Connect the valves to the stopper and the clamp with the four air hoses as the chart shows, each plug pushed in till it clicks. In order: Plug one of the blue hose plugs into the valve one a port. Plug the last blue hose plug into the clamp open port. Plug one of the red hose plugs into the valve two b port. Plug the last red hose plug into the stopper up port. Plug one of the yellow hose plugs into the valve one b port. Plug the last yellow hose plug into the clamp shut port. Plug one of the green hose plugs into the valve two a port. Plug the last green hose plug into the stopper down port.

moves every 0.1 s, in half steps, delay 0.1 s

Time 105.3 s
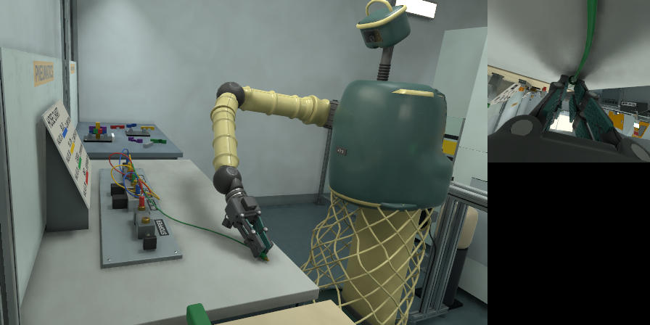C514 R519605448546552428584500554013e487519595

R499432502504492511500
R497426503507486519500
R495434506509482526500
R489442509511480530500e543394474
R486446514511478533500e545402478
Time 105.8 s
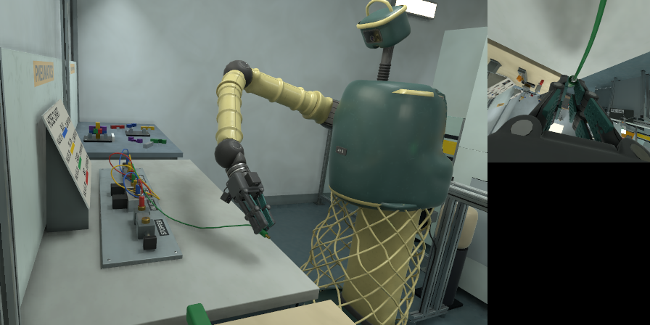C514 R518588449544563436577510563013e493498592

R480448517511478533500
R475450520511478533500
R472456524510478532500
R467462530510478532500
R461468533511478533500
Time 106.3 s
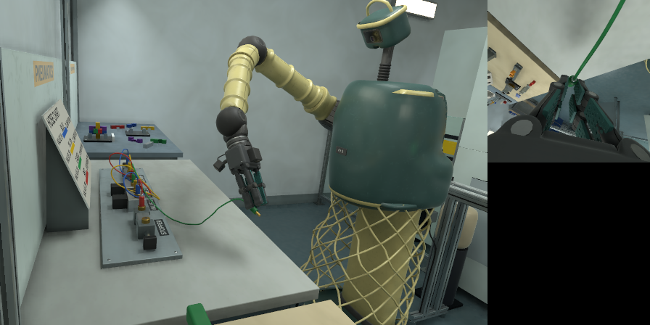C514 R512575455534580450558524578013e504474589

R459472536511478533500
R459478536511478533500
R455484538510478532500
R450488537510478532500e527464499
R449490532510478532500e527468496
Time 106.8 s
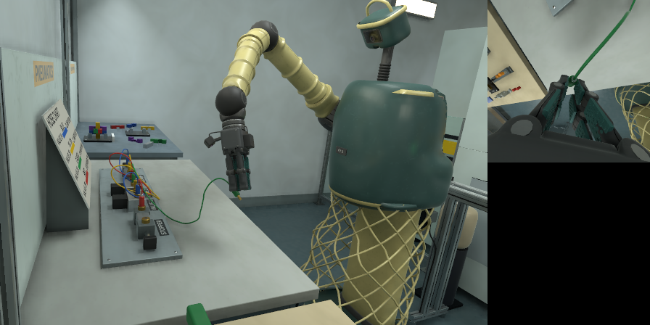C514 R500569465517592464532530590013e514460588

R450492528511480533500e529470491
R448494524511480533500e530474486
R442494519511478533500
R440498512510478532500
R438500505508478533500
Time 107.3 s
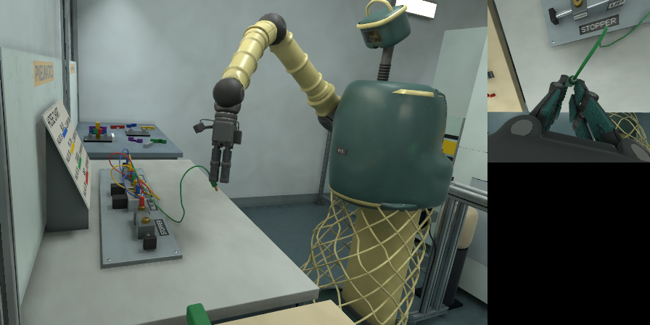C514 R486567471496596474505526596013e520453587

R439504498508478533500
R442506490511480533500
R441508486511480533500
R443510480508478533500e525510455
R444512476508478533500e523514454
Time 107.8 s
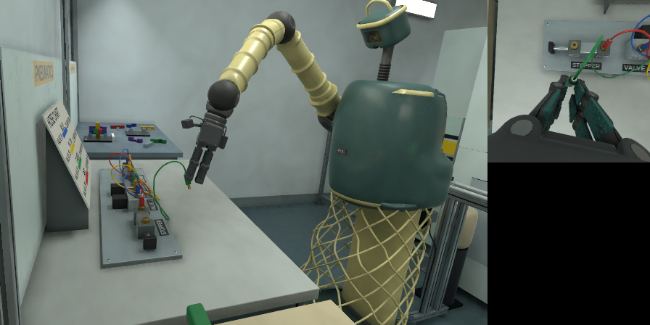C514 R469568470472594479479515597013e528452577

R441516476508480533500
R438520471508480533500
R437526470506484524500
R435534468502492513500
R446540477
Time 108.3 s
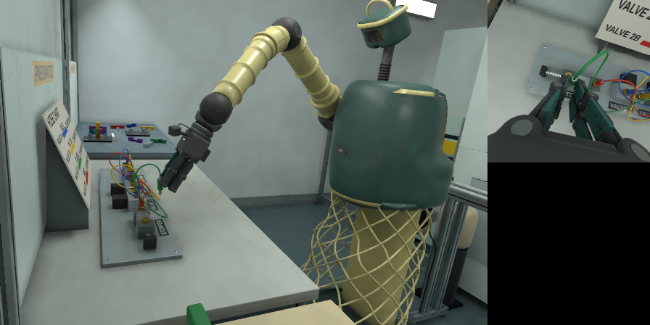C514 R453572463453586480462500592013e531459565

R469538487
R491524492499498502500e488524492
R501512496e494512498
R500508500e496506499
Re498502499
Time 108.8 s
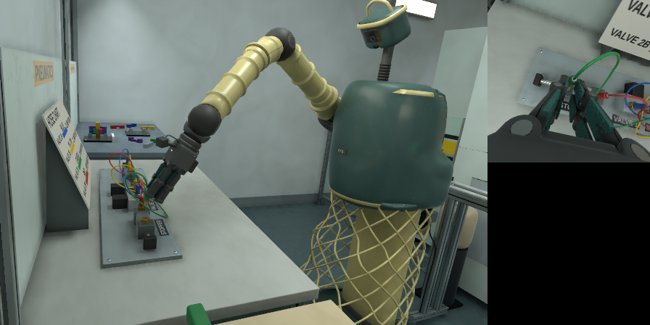C514 R447579460452585479460500592013e527468561

hold
hold
hold
hold
R500508500
R500518500
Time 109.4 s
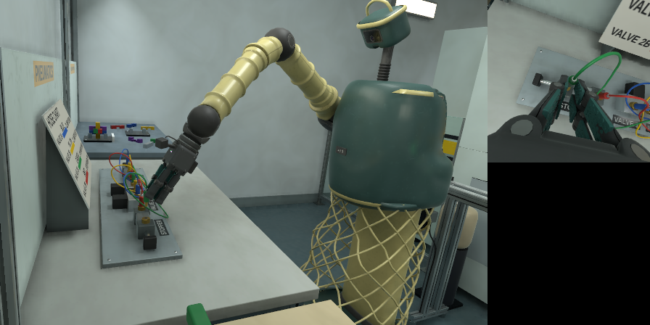C514 R447580460452585479460500592013e527469561

R500524500
R500526500
R500522500
R500520500
R500518500
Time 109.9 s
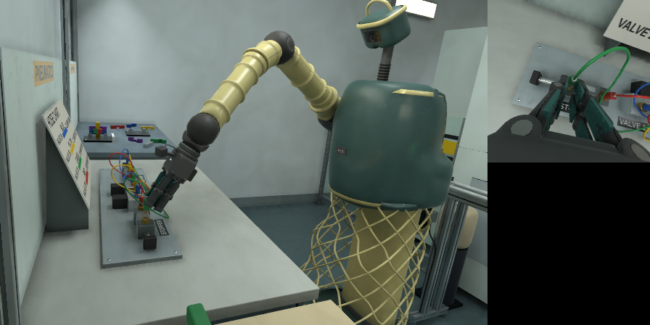C514 R447586460452585479460500592013e527472559

R503516500
R503512500
R500510500
R500510500
hold
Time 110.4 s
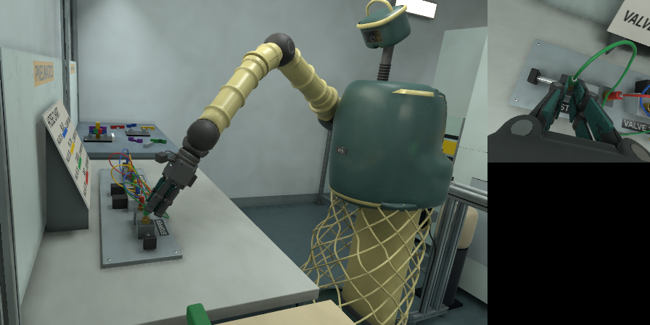C514 R447589460452585479460500592013e527474557

hold
hold
R500508500
R500516500e493512499
R500520500e489514501
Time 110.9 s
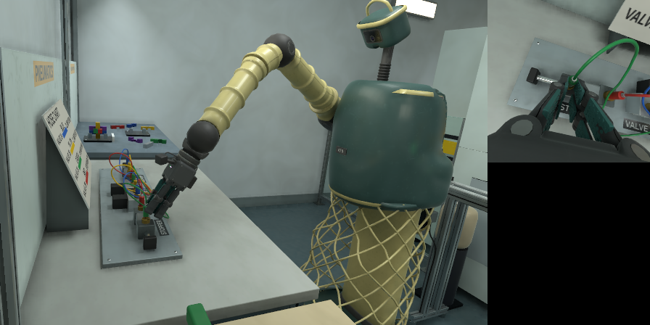C514 R447590460451585479460500592013e527474557

R500524500e483518504
Re479518509
Re480514512
R500506500
R500500500
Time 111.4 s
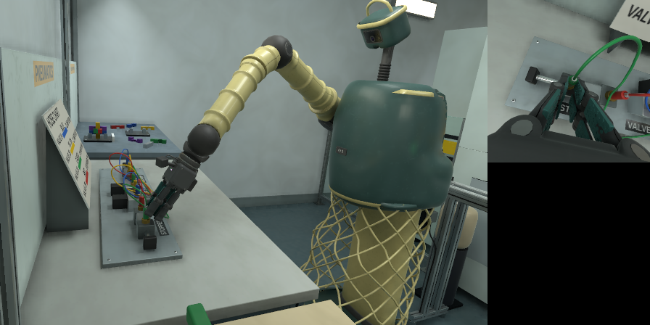C514 R447592460451584479460500592013e525475558

R500496500
R500494500
hold
R500494500
hold
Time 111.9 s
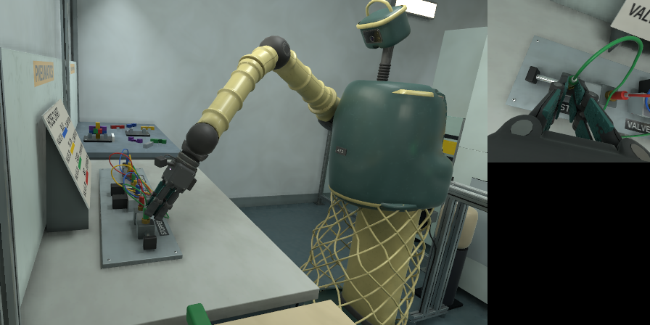C514 R447592460452585479460500592013e524476559

hold
R500494500499500502522
hold
hold
hold
R504494501
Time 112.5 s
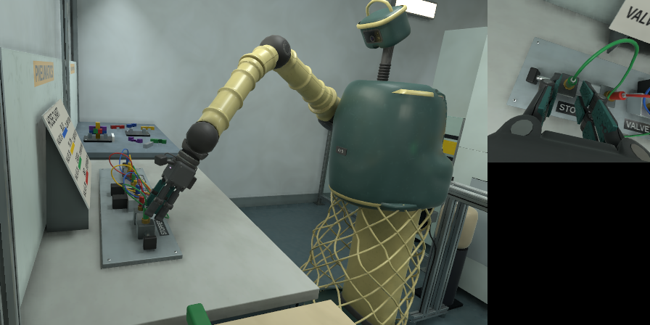C514 R447591460452585479460500592036e524475560

R510476503
R519452508e511462515
R530430515e517444523
R541418519e529428530
R551412523e537422534
